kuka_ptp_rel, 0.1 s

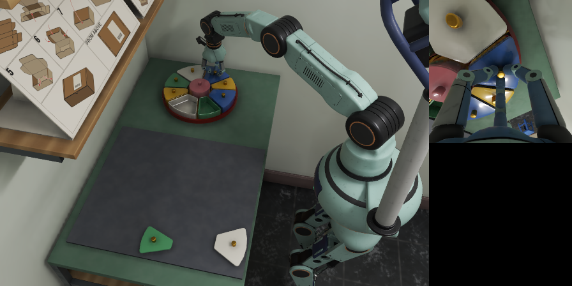R joints 36 65 47 -2 60 119, 543 -437 65, 0 -11 -99, -90 -44 5, 12, tips 0 -13 146, 13 7 146, -12 7 146. Torso joints 308. Base. Camera 259 857 1177, 14 -63 -77, -98 -21 0

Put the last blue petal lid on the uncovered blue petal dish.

GRIP(17.7)
SET_middle({middle_x -0.6, middle_y 1.3, middle_z 0.4})
